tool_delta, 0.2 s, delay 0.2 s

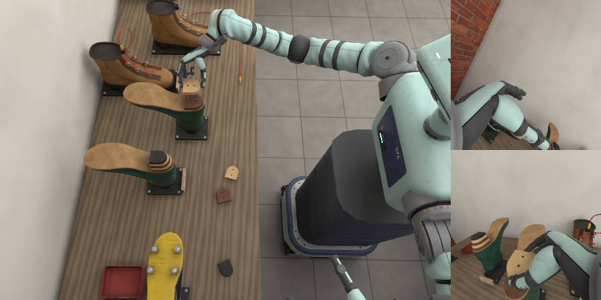R -102 798 560, -1 62 -79, -100 1 2, 33, tips 13 7 105, 13 69 105, 6 38 53. L 144 543 2, -62 18 76, 77 -2 64, 81, tips 13 10 103, 18 -89 104, 3 -89 105. Camera 1052, 0 92 39, 100 0 0

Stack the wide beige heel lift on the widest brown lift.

R507500517501500500485t501512500i502489499m500500500 L500500500
